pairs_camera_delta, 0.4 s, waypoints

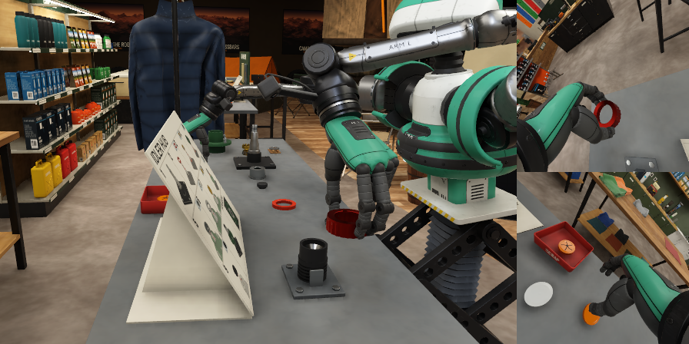R -198 -37 1244, -2 96 27, -95 6 -31, 68, tips 15 5 125, 24 88 126, 6 88 125, -10 40 66, -21 39 59. L 125 63 580, -3 96 27, -45 -25 86, 50, tips 15 -14 124, 24 -79 125, 6 -78 125, -10 -43 56, -22 -41 51. Base. Camera 1249, 2 -96 -27

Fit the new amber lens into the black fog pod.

R: position x=+21 y=+9 z=+66 rotation rx=+0.0 ry=+2.8 rz=+0.2 grip=+1 thumb thumb_x=+0 thumb_y=+0 thumb_z=+0 index index_x=+0 index_y=+0 index_z=+0 middle middle_x=+0 middle_y=+0 middle_z=+0 ring ring_x=+0 ring_y=+0 ring_z=-1 little little_x=+0 little_y=+0 little_z=+0 | L: position x=+0 y=+0 z=+0 grip=-15 thumb thumb_x=+3 thumb_y=-36 thumb_z=-10 index index_x=-2 index_y=+21 index_z=-4 middle middle_x=+0 middle_y=+17 middle_z=-5 ring ring_x=+0 ring_y=+0 ring_z=+0 little little_x=+1 little_y=+0 little_z=+0 | base forward=+0 left=+0 turn_left=+0.0
